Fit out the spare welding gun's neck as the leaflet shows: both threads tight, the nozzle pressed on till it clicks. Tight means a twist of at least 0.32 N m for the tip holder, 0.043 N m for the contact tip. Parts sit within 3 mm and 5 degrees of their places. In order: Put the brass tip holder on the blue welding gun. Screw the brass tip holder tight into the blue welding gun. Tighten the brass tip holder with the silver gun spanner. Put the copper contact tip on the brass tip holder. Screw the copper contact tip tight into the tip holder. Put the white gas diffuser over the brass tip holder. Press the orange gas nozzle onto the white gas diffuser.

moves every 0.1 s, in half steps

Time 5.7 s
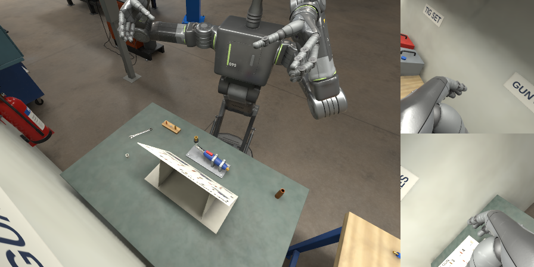C552 R445572422542533416413540472096t515488623i522605624m505606625r488582621l473592608e425611508 L541555348417531454452504588096t515512623i521394624m504394625r487393622l472396602e605607367

Rr502458450l507444459
Rl502473455
Rr501498482l501496474
hold
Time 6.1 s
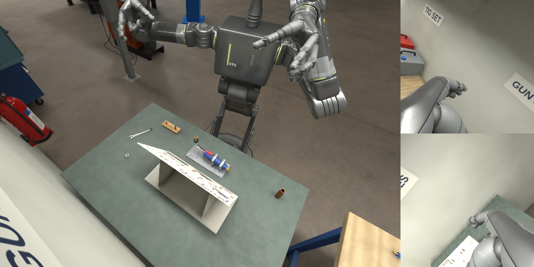C552 R445572422542533416413540472096t515488623i523606624m506606625r490540571l478538564e425611508 L541555348417531454452504588096t515512623i521394624m504394625r487393622l472396602e605607367

Rr500500495l500501496
R506498498500498500500r500500498l500501497
R514500495499496496500l500500498
R526500491497490492500l501500499
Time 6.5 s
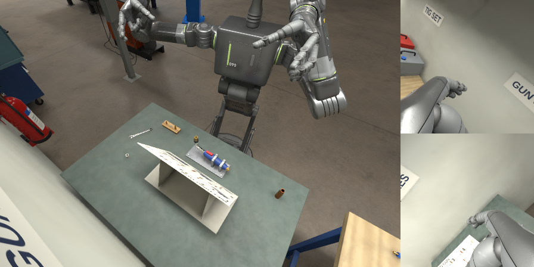C552 R446573421544532416414541471096t515488623i523606624m506606625r490540566l478539561e425611508 L541555348417531454452504588096t515512623i521394624m504394625r487393622l472396602e605607367

R537502486496484488500
R549502482497478482500e498504501
R561502481495474476500e501504502
R572500483493470468500
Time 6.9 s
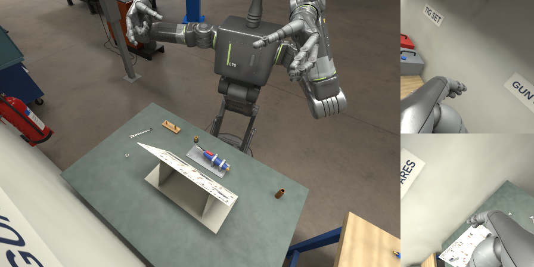C552 R455573418558524422424549458096t515488623i523606624m506606625r490540566l479539560e425612508 L541555348417531454452504588096t515512623i521394624m504394625r487393622l472396602e605607367

R582496485492466460500
R588490490492462453500e500514497
R590482496493462445500e500518500
R585474503494462436500e501518502
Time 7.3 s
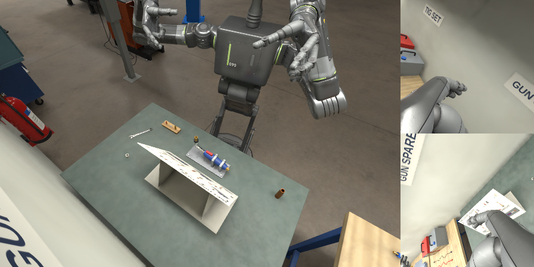C552 R473571417579498438455566440096t515488623i523606624m506606625r490540566l479539560e424615507 L541555348417531454452504588096t515512623i521394624m504394625r487393622l472396602e605607367

R579464508497460427500e502520499
R567454512501462419500e502522499
R548442514504464409500e502526499
R526438511510468402500e503526500
